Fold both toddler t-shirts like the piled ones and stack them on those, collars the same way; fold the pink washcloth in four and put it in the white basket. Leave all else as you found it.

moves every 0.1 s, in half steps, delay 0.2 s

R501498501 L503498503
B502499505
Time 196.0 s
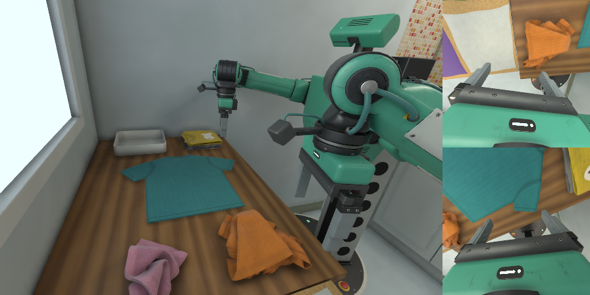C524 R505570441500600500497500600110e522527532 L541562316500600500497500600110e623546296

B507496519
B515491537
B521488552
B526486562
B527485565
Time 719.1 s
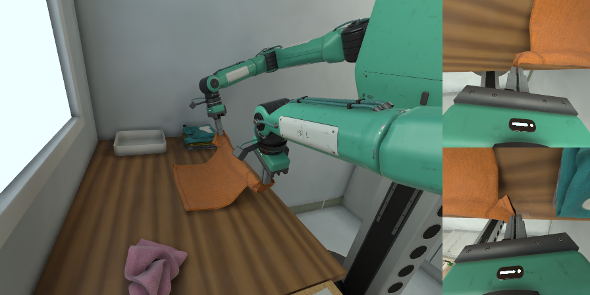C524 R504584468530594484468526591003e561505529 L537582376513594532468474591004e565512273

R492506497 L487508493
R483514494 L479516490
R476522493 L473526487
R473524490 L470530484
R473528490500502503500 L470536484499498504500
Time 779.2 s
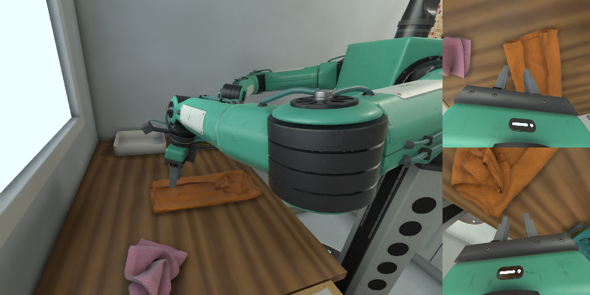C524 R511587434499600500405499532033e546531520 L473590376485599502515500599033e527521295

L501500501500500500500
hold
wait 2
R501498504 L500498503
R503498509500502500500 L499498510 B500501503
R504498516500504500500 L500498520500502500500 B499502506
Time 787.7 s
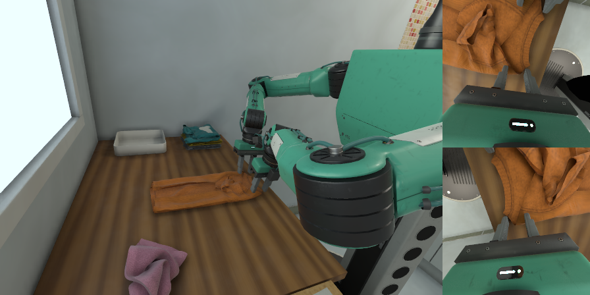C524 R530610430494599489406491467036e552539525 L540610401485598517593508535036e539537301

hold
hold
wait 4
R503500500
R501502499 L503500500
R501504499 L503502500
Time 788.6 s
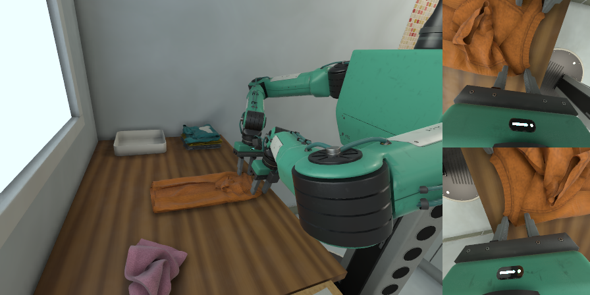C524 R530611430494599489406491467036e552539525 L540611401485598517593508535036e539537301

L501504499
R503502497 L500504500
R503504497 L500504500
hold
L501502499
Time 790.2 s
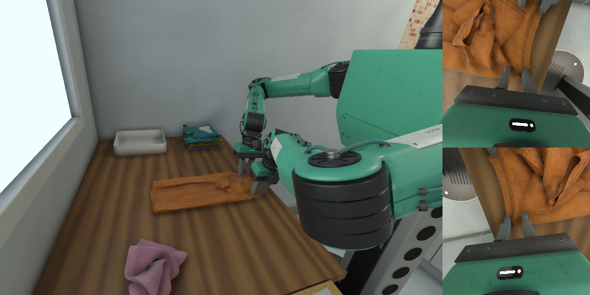C524 R530611430494599489406490467020e552540525 L540612401484597517593509535021e539538302

hold
R503504500500500497494 L504504499501500499494
hold
hold
L504504499500500500500
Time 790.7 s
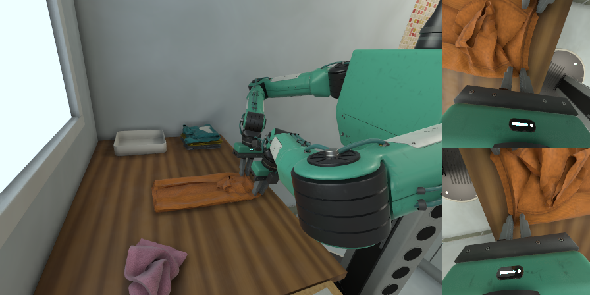C524 R530611430494599489406491467015e552540525 L540612401484597517593509535016e539538302

R503504500500500500495 L503504497500500500494
hold
hold
hold
R504504499501500499496 L504504499500500500496
hold
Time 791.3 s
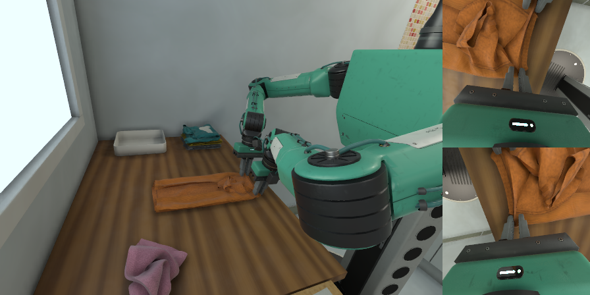C524 R530611430494599489406490467011e552540525 L540612401484597517593509535012e539538302

hold
R503504500 L501504499500500497500
hold
hold
hold
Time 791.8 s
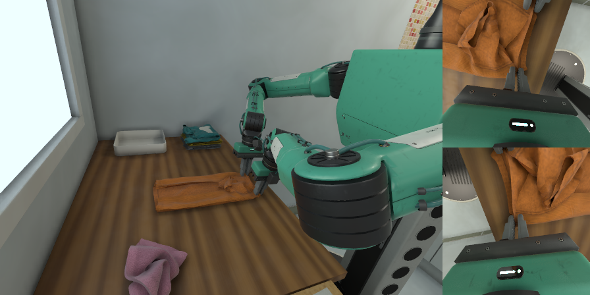C524 R530611430494599489406491467008e552540525 L540612401484597517593509535007e539538301

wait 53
R503500500 L501500499
R501496499500500497500 L501494499
R500490497501500496500 L500490497500500497500
R497486497501500496500 L499486496501500496495
R496482496501500496500 L496482496501502496500
R493480496501500496500 L493480496
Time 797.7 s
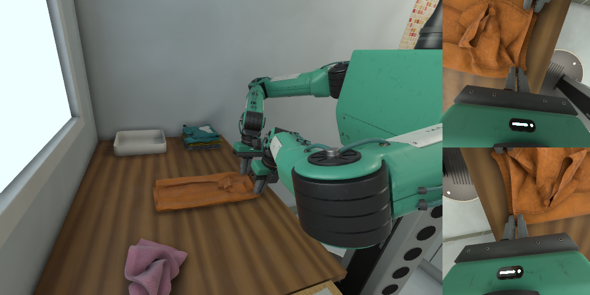C524 R530610430496599490406493467006e551539525 L539610401486598517593507535005e539537301

R489474494501500496500 L489474494500500497500
R483468494 L484468493501500496500
R477460491501500496500 L479460490501502496500
R472456488501500496500 L475456489501502496500
R465452484503500497500 L468452487501500496500
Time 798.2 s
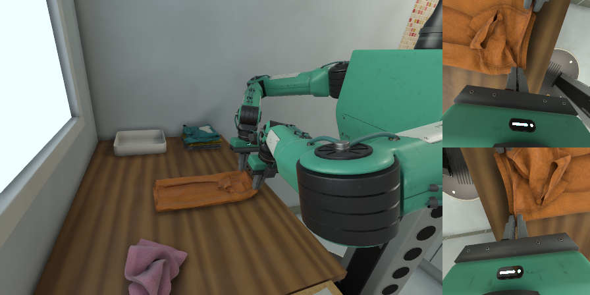C524 R526602429500600490406497467006e549536523 L535603399490598518594503534003e539533298

R462452484503500497500 L462452484501500496500e502468482
R459456484501500496500 L460456486503502497500e502468484
R456460484501500496500 L459460484503502497500
R455466483503500494500 L458466483501500496500
R453468481 L453468481501500496500
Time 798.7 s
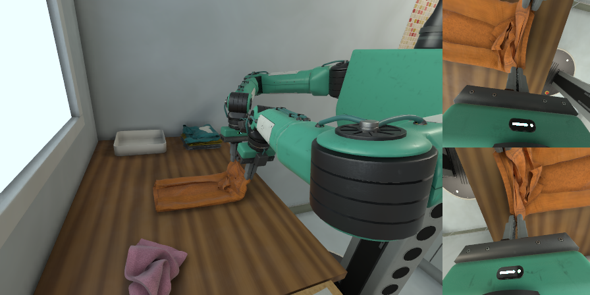C524 R515591425504600492406501467006e542532517 L525592396494598520594499533003e540525293

R451472481501500496500 L451470481503502494500
R446472480501500496500 L449470480503502494500
R442474478503500494500e468486459 L445474478501502496500
R442480478e469486457 L445478478501500496500
R444486480503498497500e471488456 L445486478501500496500
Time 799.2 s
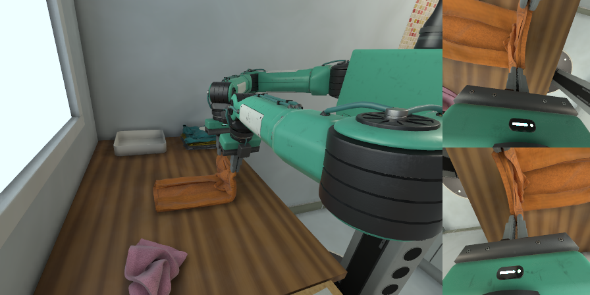C524 R501584420509599494406506467006e534529508 L511584391499598521595494532003e540523291

R446492480501498496500 L446490480501502496500
R445500478501500496500 L446500480501502496500
R444508480501500496500 L446508480503500497500
R444514480501500496500 L446514480503500497500
R445518478503500497500 L446518480501502496500e493512521
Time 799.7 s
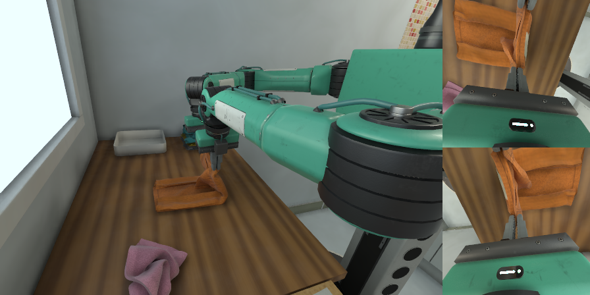C524 R487582415513599495406510466006e527528496 L498583386503597522595490531003e540524292

R446522480503500497500 L446522480501502496500e491514525
R449524483503500497500 L451524481501500496500e494516523
R453526484501500496500 L455526483501500496500e493518527
R459526484 L460526486
R465526487503500497500 L465526487501502499500
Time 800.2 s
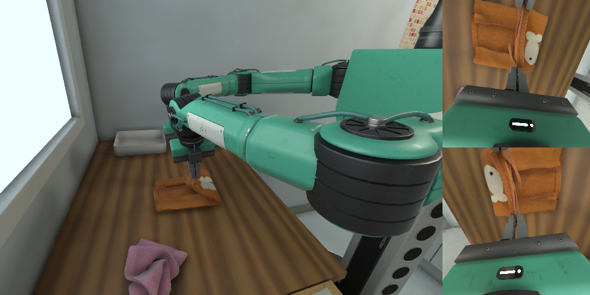C524 R471589410518598497407516466006e522530482 L482590381508597524594485530003e539527297

R469526488503500497500 L468526487503500497500
R472528488 L472526488501500496500
R473530490500500497500 L475530489501500496500
R476530493501498496500 L477530491
R477530491 L479532493501500499500
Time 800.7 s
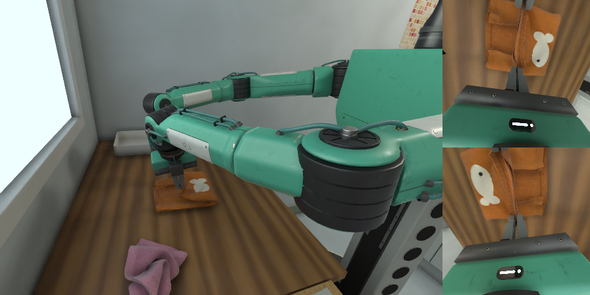C524 R463596407520598498408519466006e520533470 L474596378511596525594482529003e537532303

R483528491501500499500 L483530491500502497500
R486526494501500499500 L484528493500502497500
R487526496501500499500 L486524494501500499500
R490524496 L490524496501500499500
R496514496
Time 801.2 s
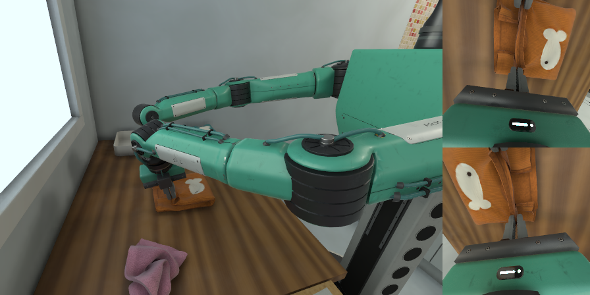C524 R457604405524597499409522466006e519537459 L468605376514596526594479528003e537537309

R499502499 L501502499
hold
hold
R503498500
hold
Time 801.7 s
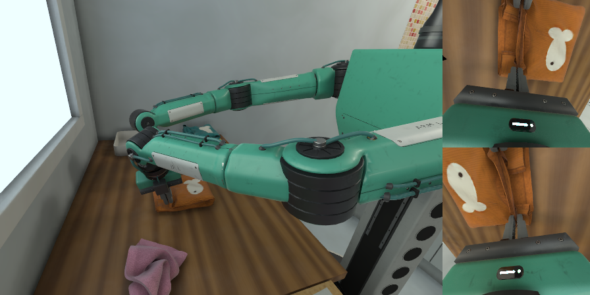C524 R456607405524597499409522466006e519538456 L467607376514595526593478528003e537538311

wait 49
R503498500500500503500 L501498499500500503510
R501496499497500506504 L501498499497498506508
R500496500497500508500 L500496497496498507500
R500498500497500508510 L500496500497498508505
R501498501497500508500 L500498500497498508500e499490496
R501498499497502508500e500496511 L501498499497498508500
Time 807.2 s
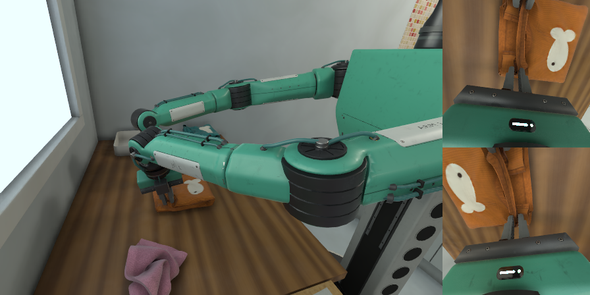C524 R455607405520598498408518466016e519538460 L467607376510596525594482529011e537537309

R501498499496502510500 L499496499497498508503
R499496499497500511500 L499498499497498511500
R497498497496500513500 L497500497496498513500
R494498497494502514503 L496500496496496513500
R494500497494502514500 L494500497494496514500
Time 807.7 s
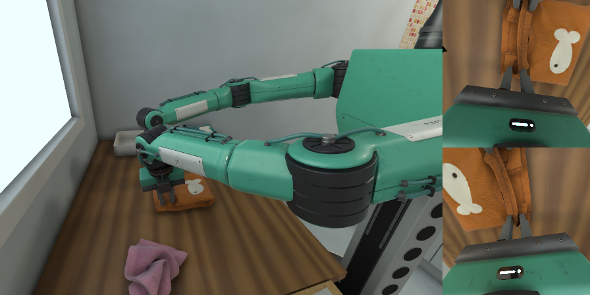C524 R454607404510599495406507466016e520537466 L466607375500598522595493532019e537535305

R493500499494502514500 L493500496496498516500
R493500496494502514500 L493498496496498516500
R492498494496500513500 L492498494496496513500
R490498496497500511500 L490498496496496510500
R490498496497500508500 L489500494496498507500
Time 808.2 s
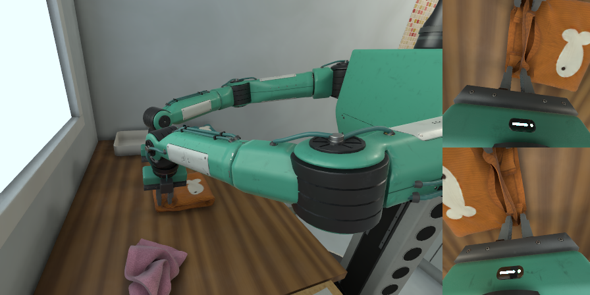C524 R452607403498599490406495467019e521538472 L464608375488598518594505534019e538533302

R486498494497500506500 L486500494497500506500
R483498491499500504500 L483498494500500506500
R480498491499502504500 L480498491500498506500
R482498493499502504500 L482498490499498504500
R484498493499500504500 L484498493499498504500
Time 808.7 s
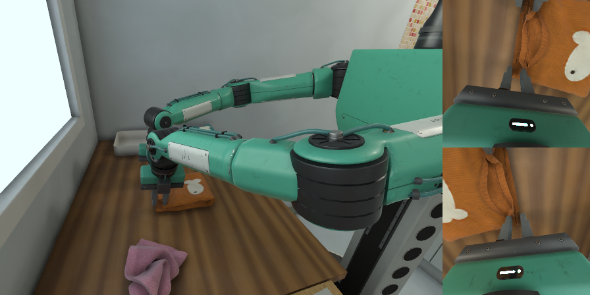C524 R448607402492599488406489468019e521538470 L460608373482597516593512535019e537533304

R487498493500500506500 L486496494499500504500
R490494496 L490494496
R493490499 L494492497
R496484499 L497486497
R497478497499500499500 L497478497
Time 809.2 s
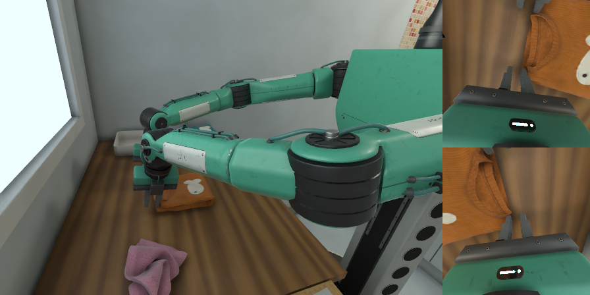C524 R443606401489599487406485468019e520538467 L455607371479597514592515535019e537533305

R500474497 L499474499501500499500
R501472499501500499510 L501472499500500497511
R507474501503498494500 L507474501501502493500
R514474503504498490517e494482483 L514472506504502490513
R523474506504498487500 L521474507504502490500
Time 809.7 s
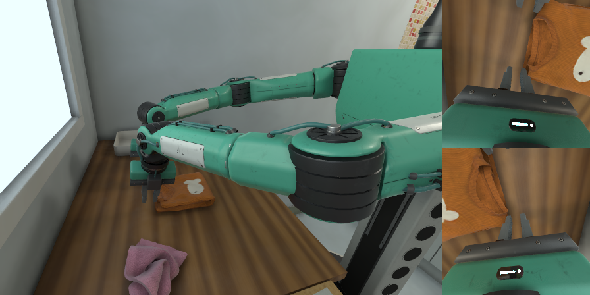C524 R443601400491599488406488468029e520535466 L455601371482597515593512535030e537530305

R527472510504500487511 L528472509503502489511
R534470512503500489500 L535472510504504487500e499488499
R535472513504500490500 L535472510504504490500
R524480507 L523480506503502494500
R510492501 L510492501
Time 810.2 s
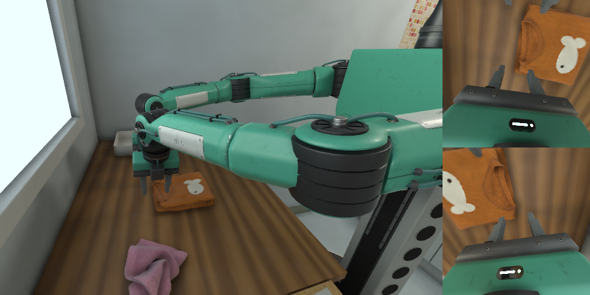C524 R450594403502600491406499467050e519531469 L462595374492598519594501533050e537527303

hold
L503500500
R503498500501498499500
R507504501503498497500 L507506499503500500500
R511514503506500497500 L508516500506500497500
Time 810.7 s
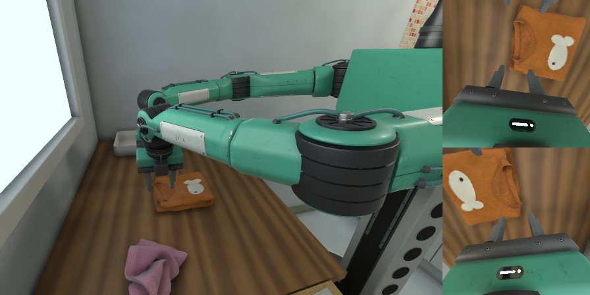C524 R451593403503600492406500467050e519531469 L463594374493598520594500533050e537527303

R514522503510500499500 L511524500509500497500
R514526503510500499500 L513524502509502497500
R516528504511500497500 L516528502511502497500
R514528506513500496500 L513528502511502497500
R511526503511500497500 L510528501510502499500
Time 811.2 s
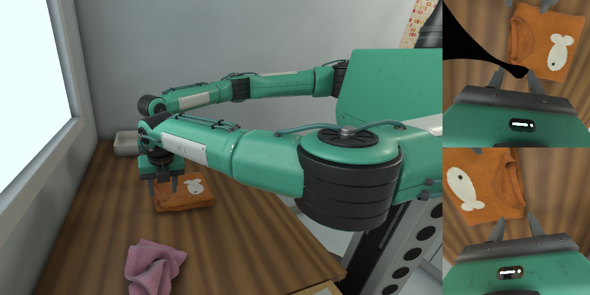C524 R454599404505600500406505467050e519533467 L465600375496596527595495532050e538533300

R510524501508500500500 L507526501508500500500
R508524503506500500500 L507524501506500500500
R506522503 L507522501506500500500
R503516500501498501500 L504516501
R503512500 L504512499
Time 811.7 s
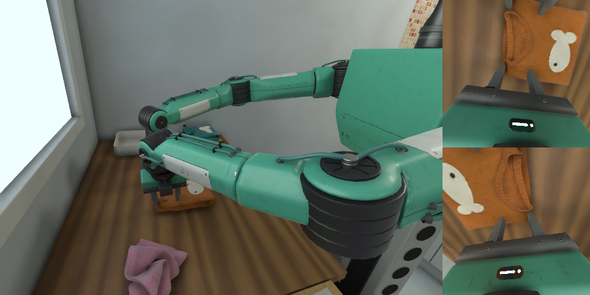C524 R455607405507600507406509467050e519536464 L467607375497594533595492531050e540539299

L503504500501500501500
hold
hold
R503498500
hold
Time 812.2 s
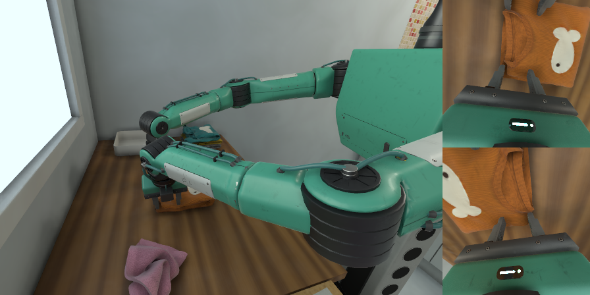C524 R456608405506600507406508466050e520537464 L467609375496594535595492531050e541540298

R503502500 L503500500
R503504500 L501504501
R503506500 L501506501
R503506500 L503504503
R503506500 L503504503
L503504503
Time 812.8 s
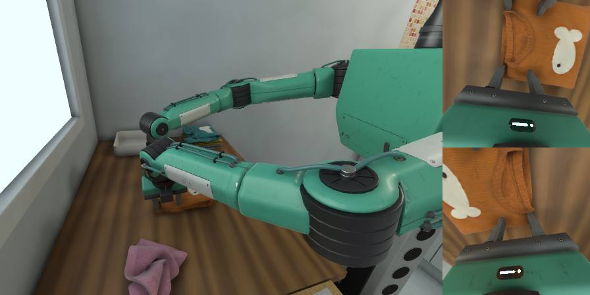C524 R455610405506600507406508466050e520537463 L467611375496594535595492531050e541541299

L501504501
R504504501 L501504501
hold
L503504503
hold
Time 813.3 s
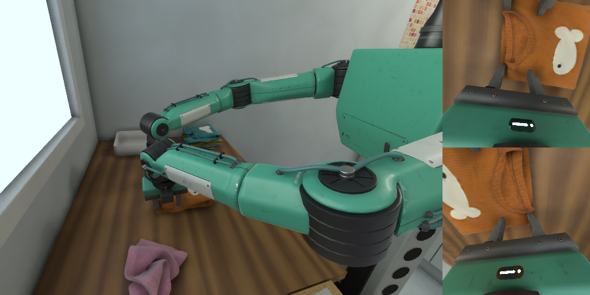C524 R456610405506600507406508466050e520538463 L467611376496594534595493531050e541541299

hold
hold
R503506500 L501504501
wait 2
R504504501501500499500
R504504501503502497496 L503506503500500500496
R503506500503502494500
R503506500503502494494 L501504501501502499494
L503504500
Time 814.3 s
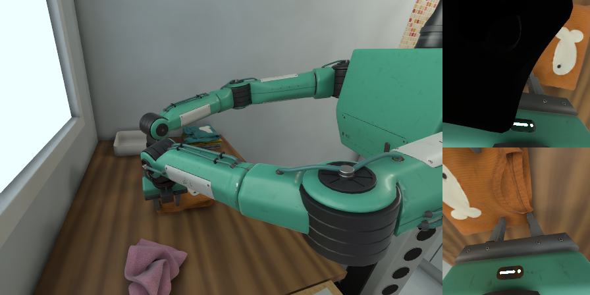C524 R455610405507599508406509467046e520538462 L467611376496594534595493531047e541541299

R506506503501500496494 L503506500503502497494
R506506503501500496500
R503504503501500496495 L504506501500500497495
R503506503503500494500 L504506501500500497500
R504506501503500494494 L504506501500502494494
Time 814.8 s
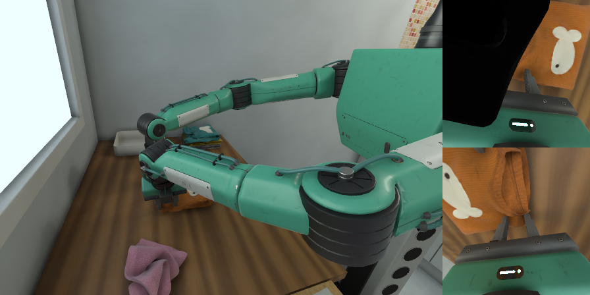C524 R455610405510599509406512468031e519538460 L467611376497593536595491530031e541542300

R504506501503500494500
R503506503503500494493 L501506501501502496495
R503506503503500494500 L503506500503502494500
R504504501501500496494 L503506500501502493494
L503506500501502493500
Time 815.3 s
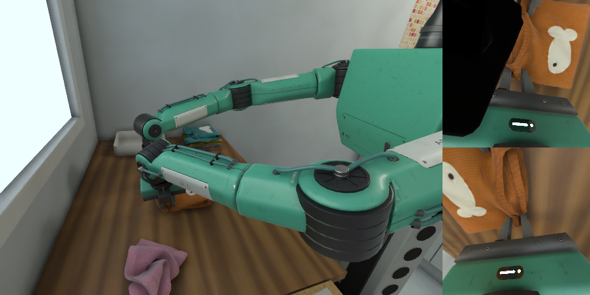C524 R455610405514598511407517468021e519538456 L467611376501593537595488528021e540542302

R503506503501500499493 L504506501501502493494
L504506501
hold
hold
R503504503500500500496 L503504500500500500496
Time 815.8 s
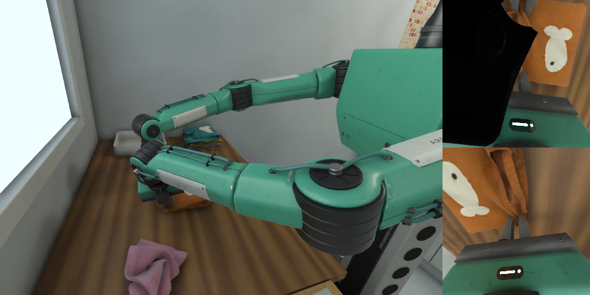C524 R455610405515598511407518468011e519538455 L467611376505593538595484527011e540543304

L503506500500500500504
R503506503
hold
R501506501500500500495 L501506499500500500490
R501506501500500500495
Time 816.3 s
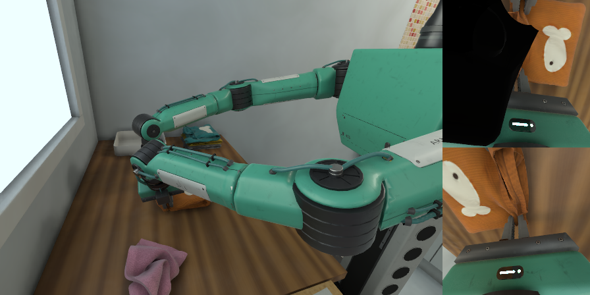C524 R456610405515598511407518468007e519538455 L467611376505592538595484527007e540543304

hold
L500506500
hold
hold
hold
hold
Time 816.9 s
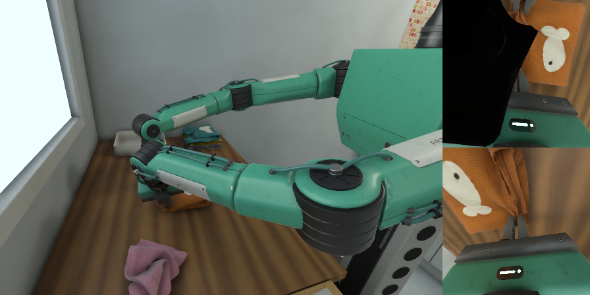C524 R456610405515598511407518468007e519538455 L467611376506592538595483527006e540543304

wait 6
R504502501 L501502499
R504498501 L503498500
R504490501499500501500 L503490500499498501500
R506482503 L506482500
R508474506 L508474503
R511470506503500500500 L513468504501500499500
R514466506504500499500 L513464504504500499500
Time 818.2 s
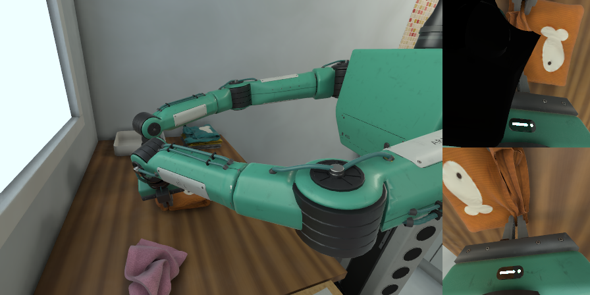C524 R456607405515598511407517468007e519537459 L468608376505593537595484527005e540542302

R514462506504500499500 L516462504504500499500
R514460506504498499500 L517460506504500499500
R516460507 L518458507
R516464507503500497500 L518462507503500497500
R514470506 L517470506
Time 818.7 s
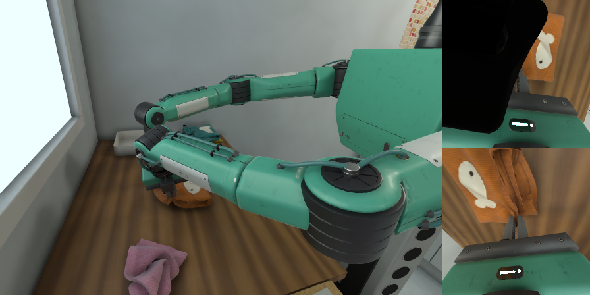C524 R459598406515598514407519468007e519532463 L471600378506591540595482527005e541538297

R510480501 L510482504
hold
hold
hold
hold
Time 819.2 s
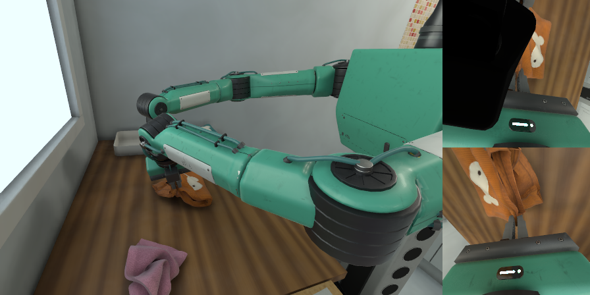C524 R461593407517597515407521468007e519531464 L473595379507591541594481527005e541537296

hold
R500504497 L499504496
R496510496 L494512494499500501500e497500508
R493516493499500501500 L492518494
R492518491497500503500 L490518493497500503500
R492520491e502506479 L489520491
R493520493497500503500e500506480 L490524493497500503500
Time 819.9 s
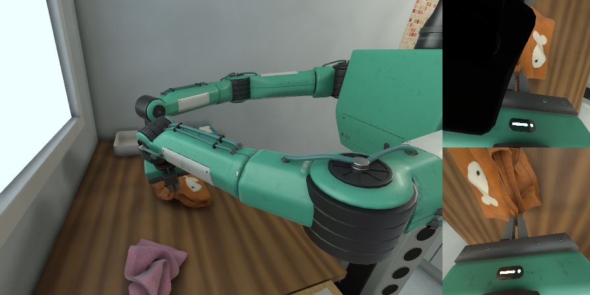C524 R460596406516598514407520468007e518532462 L471598378506591540594481527005e540538297

R494520491496500501500 L490526493
R496522493496500501500 L493524496497500503500
R496522493 L493524496
R497520494500500503500 L496522496
R499518496500500503500 L497520497499498501500
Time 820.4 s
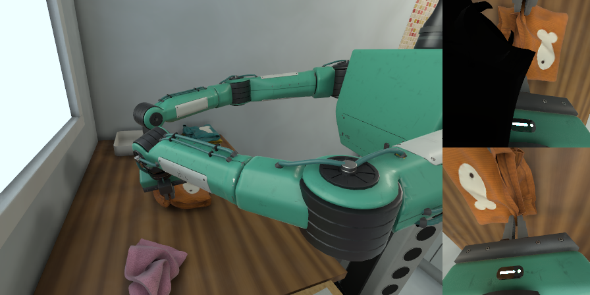C524 R457602404515598511407518468007e519535459 L468605376505592538595484527005e540540300

R500516497 L499518499
R501512499499500501500 L501516499499500501500
R503510497 L500514497500500503500
R503506500
R503500500
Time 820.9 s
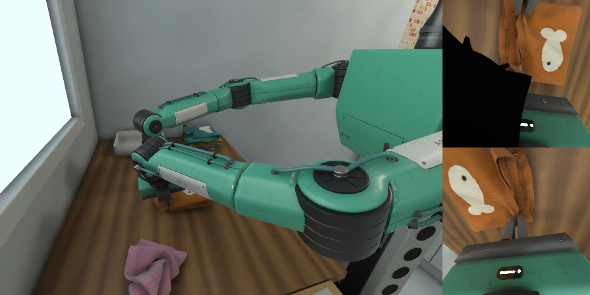C524 R456607403513599510407516468007e519537457 L467610376503593537595485528005e540543301

L503498500
hold
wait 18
R501502504
R500506508500500503500
R500506506499500504500
